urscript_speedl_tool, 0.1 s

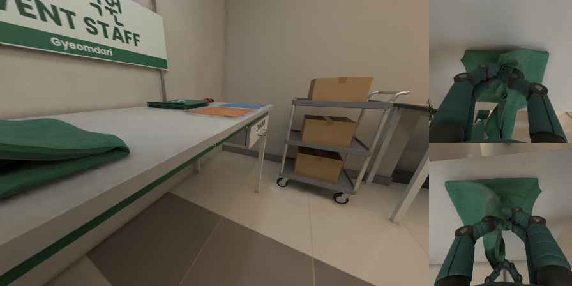R -265 -98 62, -12 99 7, -51 -1 -86, 0, tips 0 -6 143, 12 7 145, -12 8 145. L -433 -100 163, -13 99 7, 51 0 86, 0, tips 0 9 143, 12 -9 145, -12 -8 145. Base. Head -34 20. Camera 900, 0 34 94, 100 0 0

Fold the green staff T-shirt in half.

speedl(in_tool([0.017, 0.039, 0.028, 0.04, 0.08, 0.00]), a=5) # right
rq_move(255) # right
set_thumb([0.000, 0.000, 0.000]) # right
set_index([0.000, 0.000, 0.000]) # right
set_middle([0.000, 0.000, 0.000]) # right
speedl(in_tool([-0.017, -0.039, 0.028, -0.04, -0.08, -0.01]), a=5) # left
rq_move(255) # left
set_thumb([0.000, 0.000, 0.000]) # left
set_index([0.000, 0.000, 0.000]) # left
set_middle([0.000, 0.000, 0.000]) # left
set_base([0.000, 0.000, 0.00])
set_head([0.00, 0.00])
